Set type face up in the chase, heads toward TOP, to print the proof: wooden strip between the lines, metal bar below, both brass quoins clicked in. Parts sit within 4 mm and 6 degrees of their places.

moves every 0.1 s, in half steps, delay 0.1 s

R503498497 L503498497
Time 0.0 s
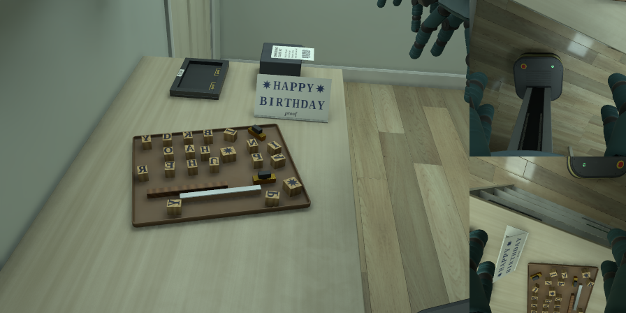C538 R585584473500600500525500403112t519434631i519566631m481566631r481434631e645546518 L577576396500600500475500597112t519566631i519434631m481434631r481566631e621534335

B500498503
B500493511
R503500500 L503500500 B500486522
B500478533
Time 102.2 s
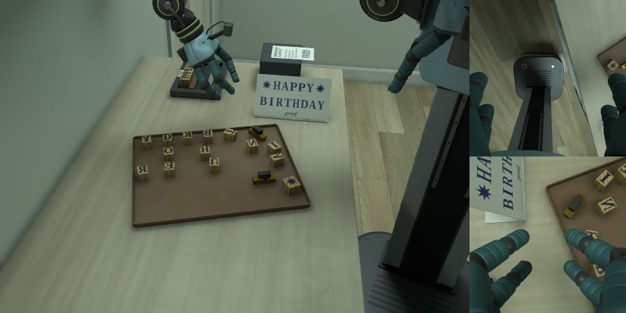C538 R497632481553585494487501401034t519475631i519525631m481525631r481475631e523533493 L571576381500600500412500547112t519566631i519434631m481434631r481566631e646535373

R570500399498386504500e499494482
R565498397497388506500e493504490
R563498397496388507500e488510481
R560498397494388505500e480516475
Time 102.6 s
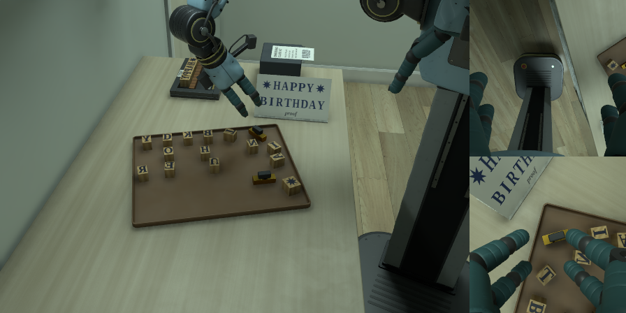C538 R507632465544586525548501412034t519475631i519525631m481525631r481475631e524530488 L571576381500600500412500547112t519566631i519434631m481434631r481566631e646534373

R560498397493388504500e479516457
R560498394491388503500e475520450
R560500394491390503500e475524438
R560502394490390501500e478526430
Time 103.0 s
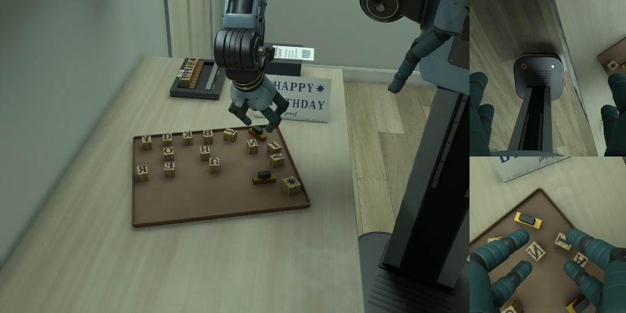C538 R516632449520588544590501457034t519475631i519525631m481525631r481475631e521532482 L571576381500600500412500547112t519566631i519434631m481434631r481566631e646534373

R558512393492390500500e477534420
R557526391490388498500e479542407
R552542404492402497500e479552410
R540552426493428496500e484550425
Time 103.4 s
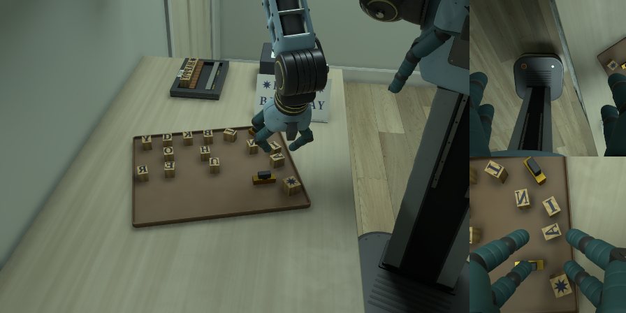C538 R523634432492589544599501517034t519475631i519525631m481525631r481475631e518536469 L571575381500600500412500547112t519566631i519434631m481434631r481566631e646534373

R528548454494454497500e490540446
R515532478
hold
R504506499
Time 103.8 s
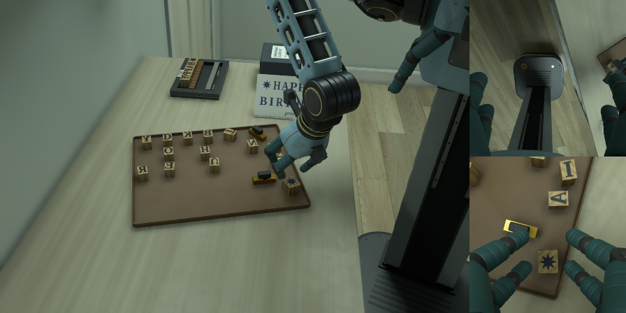C538 R527641424482590539591500542034t519475631i519525631m481525631r481475631e516543459 L571576381500600500412500547112t519566631i519434631m481434631r481566631e646534373

hold
hold
hold
R500506503
R498514504
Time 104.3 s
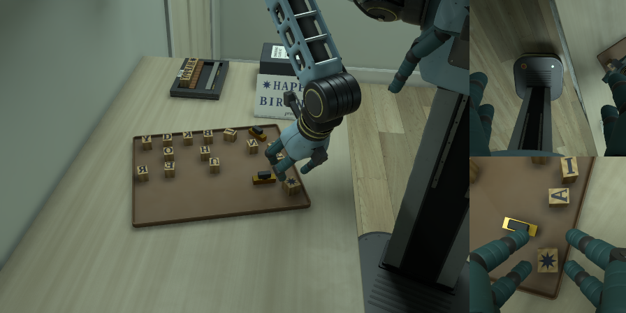C538 R527642424482591538590500543034t519475631i519525631m481525631r481475631e516543458 L571576381500600500412500547112t519566631i519434631m481434631r481566631e646535373

R498524504
R500530503
R501528501
R503522500
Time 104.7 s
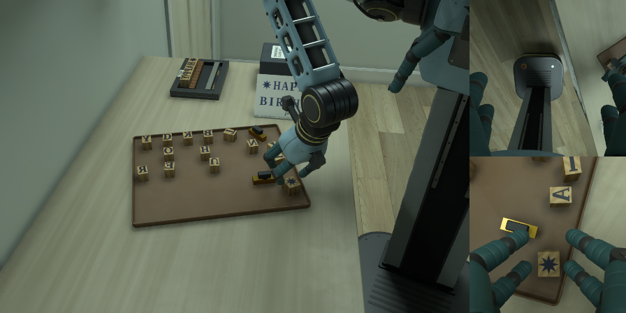C538 R527645425482591538591500542034t519475631i519525631m481525631r481475631e515544457 L571576381500600500412500547112t519566631i519434631m481434631r481566631e646535373

R503512500500500500500
hold
hold
hold
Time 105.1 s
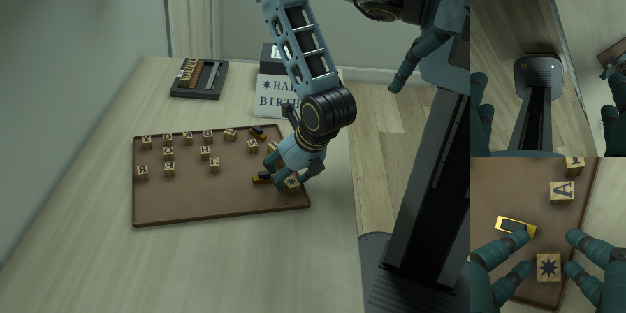C538 R527648425482591538591500542034t519475631i519525631m481525631r481475631e515546455 L571576381500600500412500547112t519566631i519434631m481434631r481566631e646535373

Rt500504500i500495500m500495500r500505500
hold
Rt500504500i500494500m500495500r500505500
Rt500500501i500498500m500499500r500501500
Rt500504499i500493498m500493498r500507498
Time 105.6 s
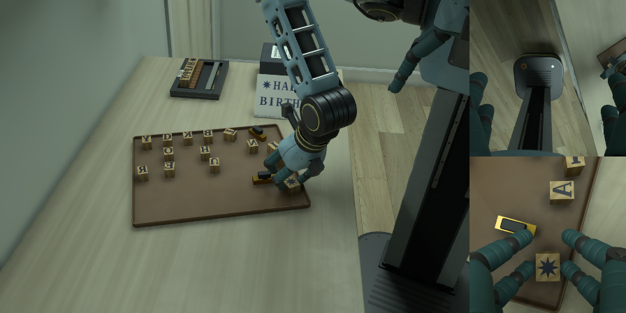C538 R527648424482591538591500542026t519479631i519521631m481521631r481479631e515546455 L571576381500600500412500547112t519566631i519434631m481434631r481566631e646535373

Rt500509497i500486495m500485495r500515495
Rt500514495i500479491m500478491r500522491
Ri500484493
R501496501t500494503i500511504m500500501r500500501
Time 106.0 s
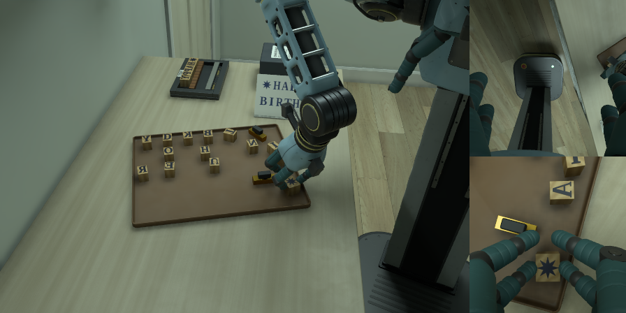C538 R527648424482591538591500542000t519490628i519504626m481518631r481482631e515546455 L571576381500600500412500547112t519566631i519434631m481434631r481566631e646535373

R501486501i500515506
R503472503t500493503
R504452502r500502500
R501434504m500498499r500503499
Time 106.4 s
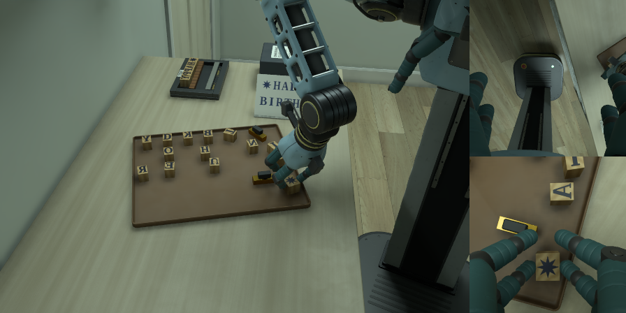C538 R527646425482591538591500542017t519482631i519516630m481520632r481480632e515545456 L571576381500600500412500547112t519566631i519434631m481434631r481566631e646535373

R488424525500504500500m500497499
R469424554501510501500
R448440590501516501500r500503499
R430460618501520501500m500496499
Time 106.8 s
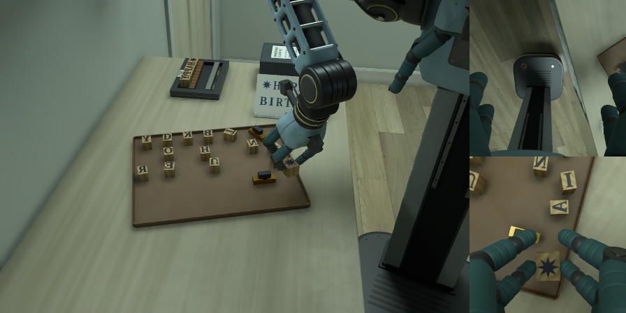C538 R524634429483591538592501540019t519482631i519518631m481520632r481480632e515541472 L571576381500600500412500547112t519566631i519434631m481434631r481566631e646535373

R424478635501522501500r500504499
R424492641503522500500m500496498e530510645
R425498642503522500500e555468608
R424500643503524500500m500495498r500504498e568440576
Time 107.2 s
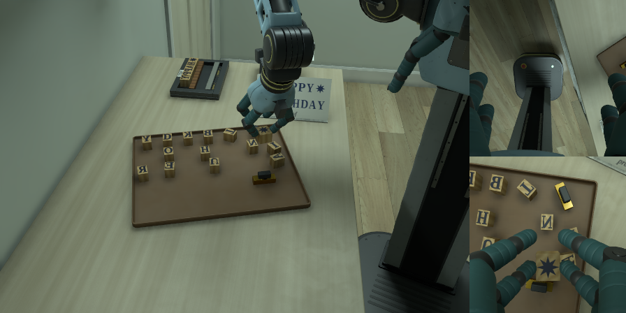C538 R511631450488591539596500529020t519482631i519518631m481520631r481481632e518543497 L570575382500600500412500547112t519566631i519434631m481434631r481566631e646534373

R421498646503526500500
R416496650503526503500r500505498
R415496652503526503500
R415496652503524503500m500495499
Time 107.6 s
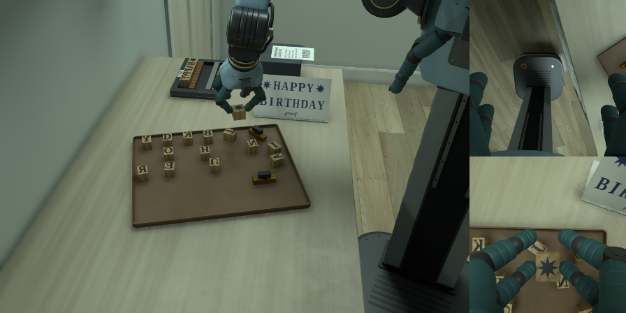C538 R500631469493591541598499517020t519482631i519518631m481519631r481481631e527536504 L571576381500600500412500547112t519566631i519434631m481434631r481566631e646535373

R413496650501524501500
R413494650501524501500m500494499
R413494650503524503500r500506499
R413498650503524503500
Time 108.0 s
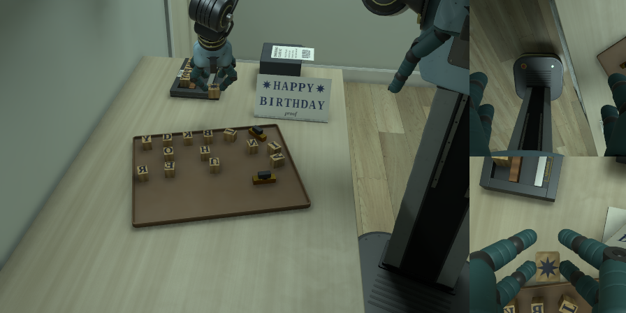C538 R487631492499591541600499504020t519482631i519518631m481519631r481481631e532533509 L571576381500600500412500547112t519566631i519434631m481434631r481566631e646535373

R416512647503524503500
R421526641503524503500
R440540609503518503500
R462544574m500494498r500507498
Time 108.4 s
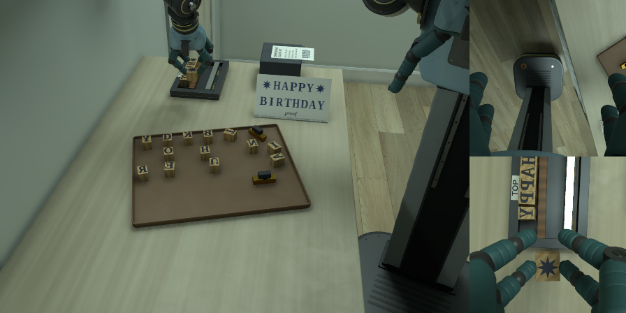C538 R473633514505591541600499490020t519482631i519518631m481519631r481481631e530538511 L571576382500600500412500547112t519566631i519434631m481434631r481566631e646535373

R482534539m500493498
R494518520503502503500
hold
hold
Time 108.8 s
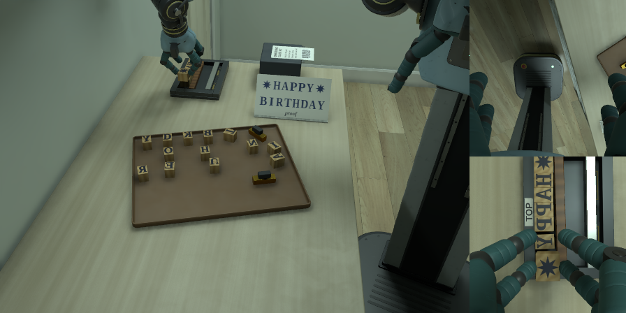C538 R468639523506591542599499486020t519482631i519518631m481519631r481481631e526543511 L571576381500600500412500547112t519566631i519434631m481434631r481566631e646535373

Rr500508498
hold
hold
R500498497m500492498
R499500493
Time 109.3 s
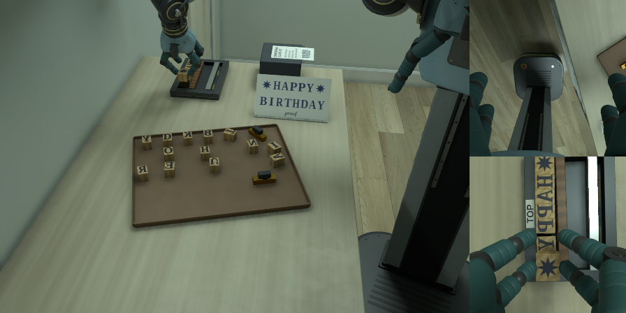C538 R468639523506591542599500486020t519482631i519518631m481519631r481481631e526544511 L571576381500600500412500547112t519566631i519434631m481434631r481566631e646535373

hold
R500504497r500508497
R501512499m500492497
R503518500
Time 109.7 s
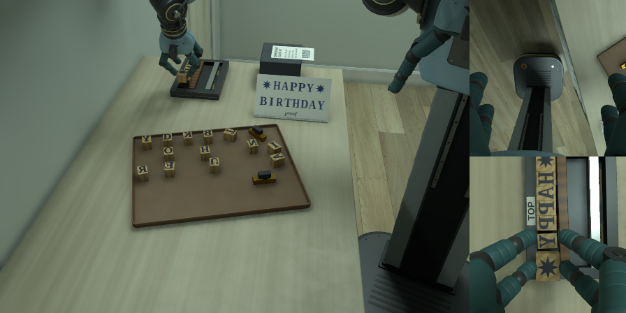C538 R467640522506591542599500486020t519482631i519518631m481519631r481481631e525544510 L571576381500600500412500547112t519566631i519434631m481434631r481566631e646535373

R504518504r500508497
R504512510m500491497
R502506511r500509497
R504504510
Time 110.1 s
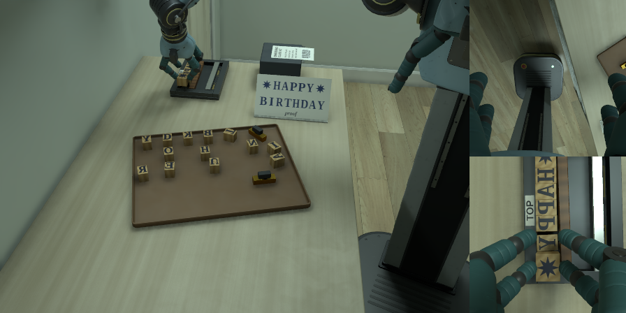C538 R467643523506591542599500486020t519482631i519518631m481519631r481481631e524546510 L571576381500600500412500547112t519566631i519434631m481434631r481566631e646535373

R504506507
R503512503
R501514501
R500514500
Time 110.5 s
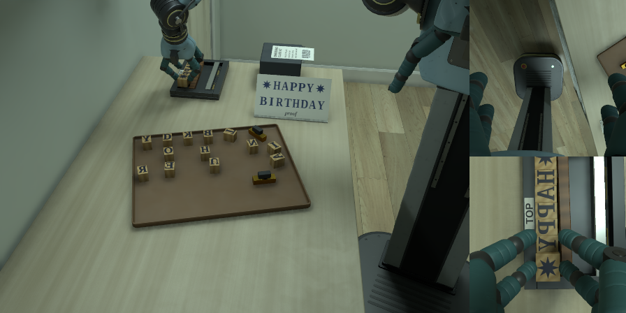C538 R468644524506591542599500486020t519482631i519518631m481519631r481481631e524546510 L571576381500600500412500547112t519566631i519434631m481434631r481566631e646535373

hold
Rm500490497
R503500500r500510497
hold
hold
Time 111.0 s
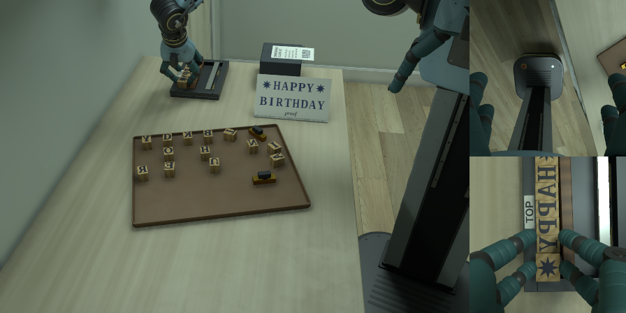C538 R467646524506591542599500486020t519482631i519518631m481519631r481481631e523547510 L571576381500600500412500547112t519566631i519434631m481434631r481566631e646535373

hold
Rt500494500i500506500m500496498r500504498
Rt500493500i500507500m500498498r500502498
Ri500506500m500499498r500501499
Rm500500498r500500499
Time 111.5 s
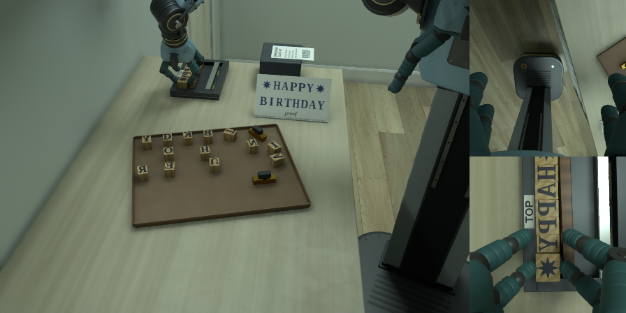C538 R467646524506591542599500486030t519476631i519523631m481520630r481480630e523547510 L571576381500600500412500547112t519566631i519434631m481434631r481566631e646535373

Rm500501499r500499499
Rm500501500r500498500
Rm500502500r500498500
Rm500503501r500497501
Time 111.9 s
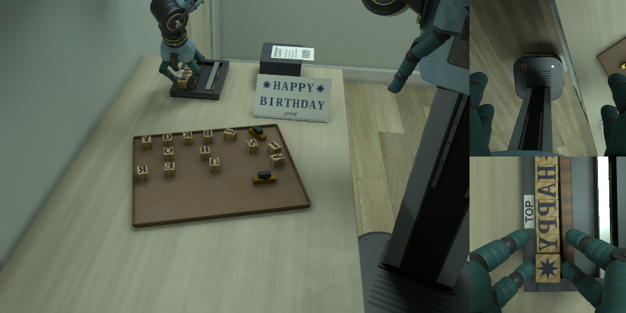C538 R467646524506591542599500486033t519475631i519525631m481521630r481479630e523547510 L571576381500600500412500547112t519566631i519434631m481434631r481566631e646535373

R503496500m500504501r500497501
R503488500r500497501
R503476500m500502501
R503462500
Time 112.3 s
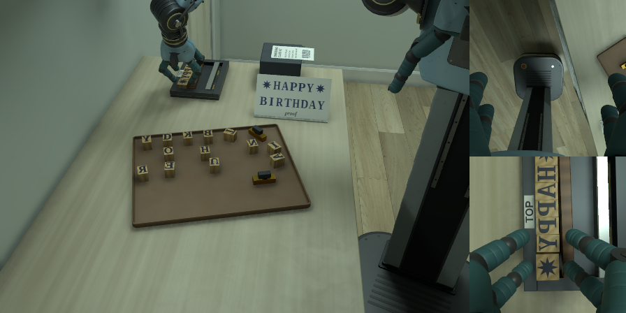C538 R467645524506591542599500486034t519475631i519525631m481524630r481476631e523547510 L571576381500600500412500547112t519566631i519434631m481434631r481566631e646535373

R503450497500496500500
R495442477503480500500e518474505
R487440452506458500500
R477450423508434500500
